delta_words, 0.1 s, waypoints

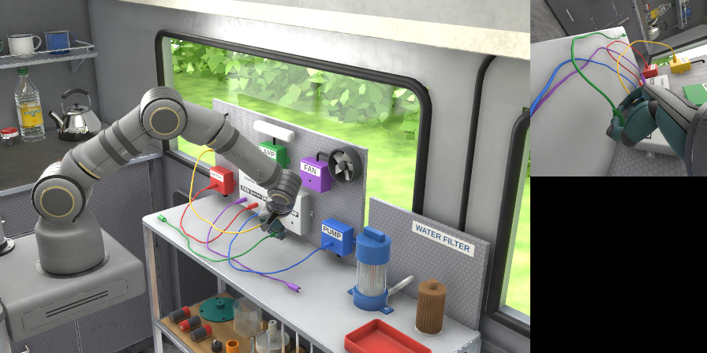R 20 683 1322, 29 94 19, -57 1 82, 2, tips 15 28 90, 16 48 92, 5 38 53. Base. Camera 747, 0 37 93, 100 1 0

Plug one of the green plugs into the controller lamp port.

R right 5 down 9 away 46 ccw 2 close 2t502515493i503487492m500499501 B500500500
